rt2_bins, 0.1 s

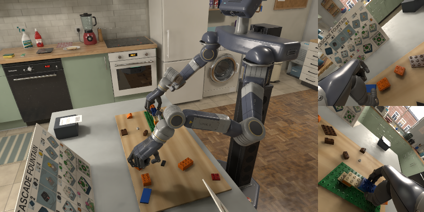R 478 -107 65, 1 -1 -100, 100 -5 1, 25, tips 15 25 124, 24 65 125, 6 65 125, -10 43 56, -22 42 51. L 645 346 99, 0 0 -100, -100 3 0, 31, tips 15 -15 108, 16 -79 109, 6 -43 74, -10 -40 66, -21 -39 60. Base. Camera 767 972 699, -25 -84 -47, -95 30 -3

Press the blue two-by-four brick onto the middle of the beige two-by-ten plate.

0 128 128 125 128 128 128 227 128 128 128 128 128 128 128 128 128 128 128 128 128 128 128 128 128 128 128 128 128 172 128 128 128 128 128 128 128 128 128 128 128 128 128 128 128 128 128 128
